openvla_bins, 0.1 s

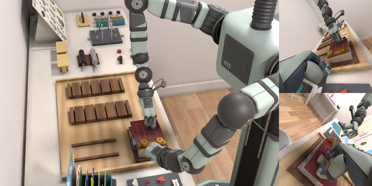R 46 126 1517, 0 80 61, 19 59 -78, 11, tips 14 23 91, 15 55 92, 5 38 54, -9 36 48. L 62 226 1335, 4 51 86, 68 61 -39, 0, tips 18 -37 68, 14 -40 105, 5 -36 63, -8 -34 56. Base. Camera 1087, 1 -80 -60

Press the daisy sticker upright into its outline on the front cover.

128 129 128 128 128 128 0 128 127 129 127 130 129 128 128 128 128 128 128 128 128 128 128 128 128 0 128 128 128 128 128 128 128 128 128 128 128 128 128 128 128
